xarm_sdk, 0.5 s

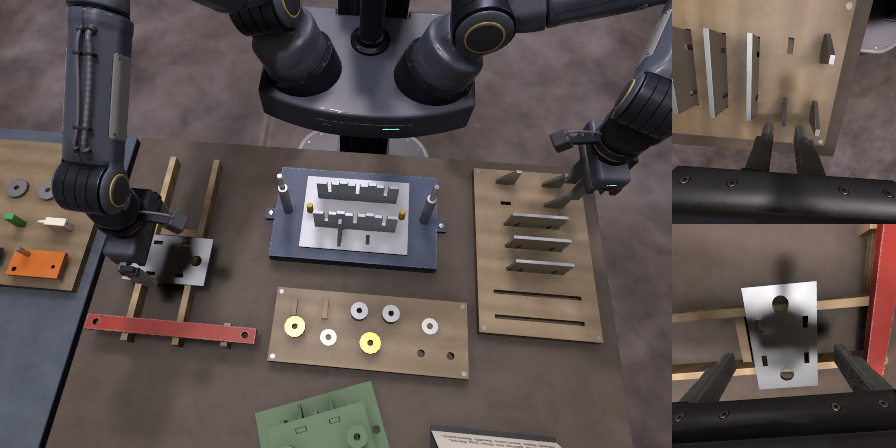R 517 -334 69, 0 0 -100, 100 0 0, 108. L 339 384 83, 0 0 -100, -100 -1 0, 22. Base. Camera 765 11 801, -40 -5 -91, -10 100 -2
right.set_servo_cartesian([517.4, -333.8, 68.9, 180.0, -0.2, 90.2])
right.set_gripper_position(835)
left.set_servo_cartesian([339.2, 384.2, 82.6, 180.0, 0.0, -89.2])
left.set_gripper_position(171)
base.move(0.0, 0.0, 0.0)

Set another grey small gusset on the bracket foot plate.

right.set_servo_cartesian([517.2, -333.9, 69.0, 180.0, -0.2, 90.2])
left.set_servo_cartesian([339.9, 383.8, 75.8, 180.0, -0.1, -89.6])
base.move(0.1, 0.1, 0.0)
